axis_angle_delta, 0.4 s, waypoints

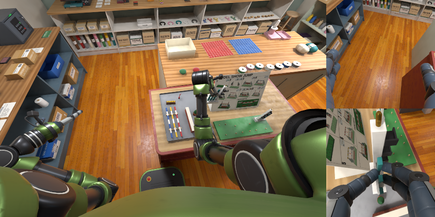R 528 -414 285, -20 -62 -76, -98 19 10, 0, tips 0 -10 145, 12 7 146, -12 7 147. L 419 400 408, 81 14 -58, 17 -98 0, 126, tips 0 75 145, 12 -74 147, -12 -74 147. Base. Camera 100 -11 904, 51 -8 -86, -16 -99 0

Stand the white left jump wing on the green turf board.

right position: -10.5 -8.5 -11.6; rotation: 0.03 0.13 0.99 5.5; gripper: 0.0; thumb: 0.0 1.3 -0.6; index: 0.0 -1.1 -0.5; middle: 0.0 -1.1 -0.5
left position: 0.0 0.0 0.0
base: 0.0 0.0 0.0
